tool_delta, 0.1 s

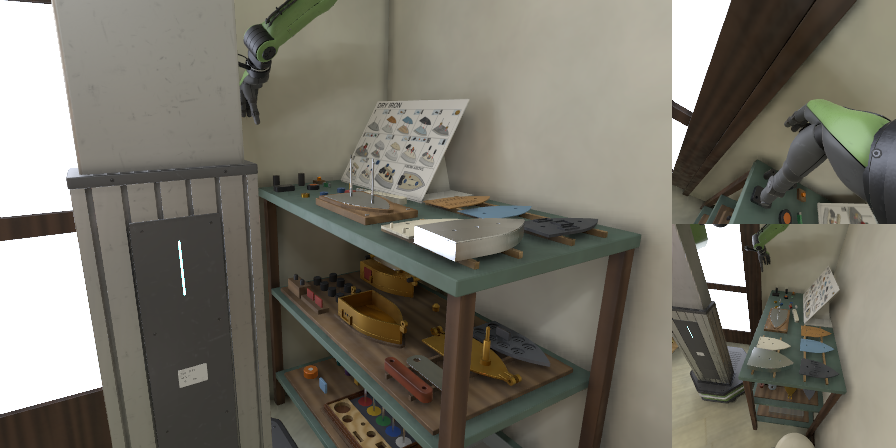R -241 25 1281, 1 99 17, -44 -15 89, 96, tips 15 -12 123, 21 106 124, 4 106 125, -13 107 122. Base. Camera 1050, 0 26 97, 100 1 0

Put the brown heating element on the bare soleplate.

R500504503501500500500 B482500496
